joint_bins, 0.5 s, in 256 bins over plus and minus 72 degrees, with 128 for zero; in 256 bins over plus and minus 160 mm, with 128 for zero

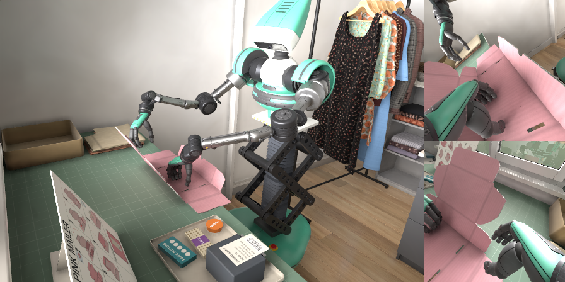R joints 47 19 -10 70 47 -78 -2, 632 -202 856, -16 37 -92, 97 24 -7, 49, tips 15 15 124, 21 79 125, 4 79 125, -13 80 122, -27 82 109. L joints 75 24 -82 57 108 -58 -67, 579 59 777, 1 0 -100, -6 100 0, 51, tips 15 -14 124, 21 -80 125, 4 -80 125, -13 -80 122, -27 -82 109. Torso joints 239. Base. Camera 1115 1079 1440, -51 -77 -39, -84 54 3

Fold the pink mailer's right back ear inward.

134 126 127 116 128 130 125 130 128 128 128 128 128 128 128 128 128 128 128 128 128 128 128 128 128 128 128 128 128 128 95 129 127 128 128 129 128 128 128 128 128 128 128 128 128 128 128 128 128 128
